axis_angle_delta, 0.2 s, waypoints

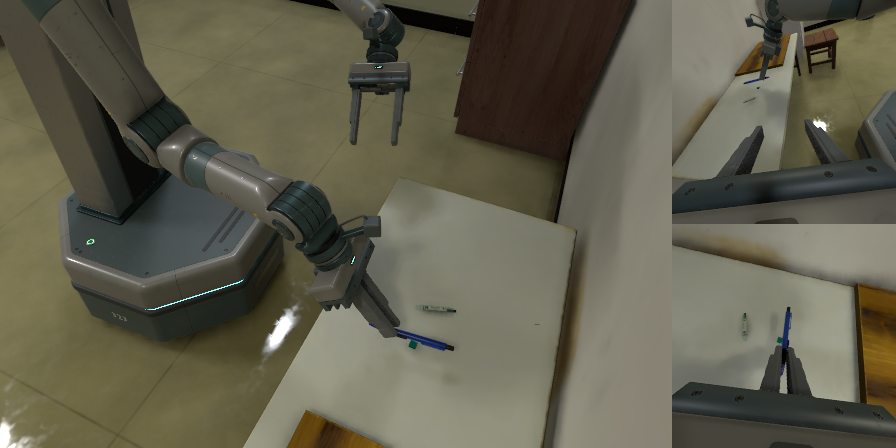R 681 -291 53, 59 1 -81, 2 -100 0, 10. L 525 87 137, 21 -82 -54, -98 -14 -16, 76. Camera 748 -750 748, -24 66 -71, 93 36 2

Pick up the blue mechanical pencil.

right position: -0.8 3.2 0.4; rotation: 0.04 0.01 1.00 11.0; gripper: 0.0
left position: 3.0 -1.4 -1.3; rotation: 0.82 -0.56 -0.12 12.1; gripper: 6.8
